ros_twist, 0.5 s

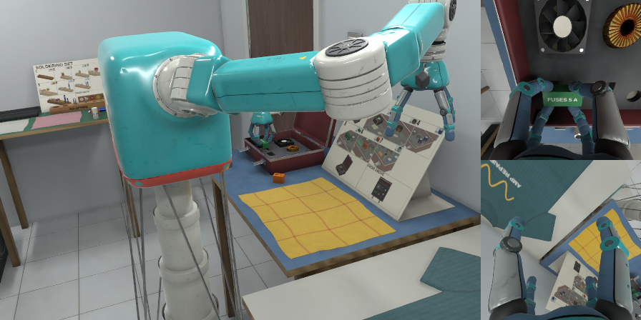R 438 -416 344, 0 0 -100, 0 100 0, 126, tips 0 -73 123, 72 0 123, 0 72 123, -72 0 123. L 428 408 56, -1 0 -100, 71 -70 -1, 37, tips 0 25 122, 25 0 122, 0 -25 122, -25 0 122. Base. Camera -145 -1058 620, 29 88 -37, 94 -34 -7

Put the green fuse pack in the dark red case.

right_twist: {linear: {x: 0.000, y: 0.000, z: 0.000}, angular: {x: 0.00, y: 0.00, z: 0.00}}
right_gripper: {position: 0.126}
right_thumb: {thumb_x: 0.000, thumb_y: 0.000, thumb_z: 0.000}
right_index: {index_x: 0.000, index_y: 0.000, index_z: 0.000}
right_middle: {middle_x: 0.000, middle_y: 0.000, middle_z: 0.000}
right_ring: {ring_x: 0.000, ring_y: 0.000, ring_z: 0.000}
left_twist: {linear: {x: 0.000, y: 0.002, z: -0.031}, angular: {x: 0.00, y: 0.00, z: 0.00}}
left_gripper: {position: 0.022}
left_thumb: {thumb_x: 0.000, thumb_y: 0.000, thumb_z: 0.000}
left_index: {index_x: 0.000, index_y: 0.002, index_z: -0.001}
left_middle: {middle_x: 0.000, middle_y: 0.000, middle_z: 0.000}
left_ring: {ring_x: -0.001, ring_y: 0.002, ring_z: 0.001}
cmd_vel: {linear: {x: 0.000, y: 0.000}, angular: {z: 0.000}}
